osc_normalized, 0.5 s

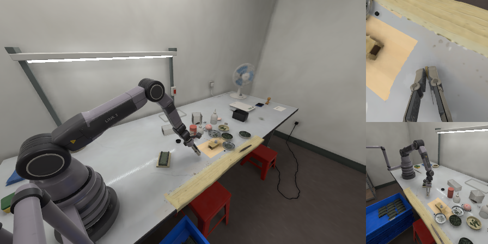R 539 -155 46, 29 -51 -81, -87 -50 1, 5. Camera 49 -442 591, 66 55 -51, 64 -77 0

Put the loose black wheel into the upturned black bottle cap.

[-0.213, 0.158, -0.154, -0.003, -0.006, -0.212, 1.00]
